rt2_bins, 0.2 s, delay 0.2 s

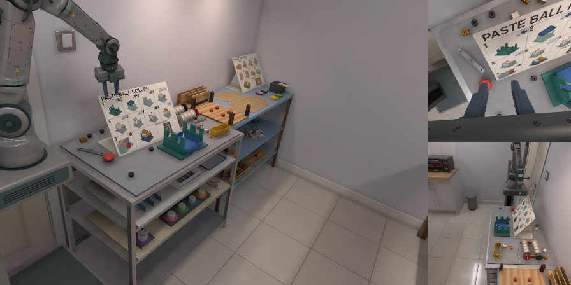R 478 42 318, 14 16 -98, 94 -33 8, 35. Base. Camera -297 -1006 804, 74 46 -48, 58 -81 12

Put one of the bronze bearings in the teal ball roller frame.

0 109 151 98 108 118 187 173 128 128 128
